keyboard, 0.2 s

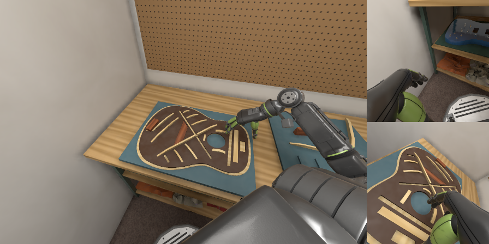R 250 465 384, 0 100 -2, -96 0 28, 96, tips 16 -11 123, 23 103 125, 6 101 126, -10 40 66, -21 39 59. L -255 659 -76, 37 92 11, 59 -14 -80, 96, tips 15 12 123, 21 -106 124, 4 -106 125, -13 -107 122, -28 -104 102. Base. Head -29 46. Camera 1432, 0 72 70, 100 0 0

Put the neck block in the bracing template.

R> thumb -1 0 0 index 0 1 -1 middle 0 2 0
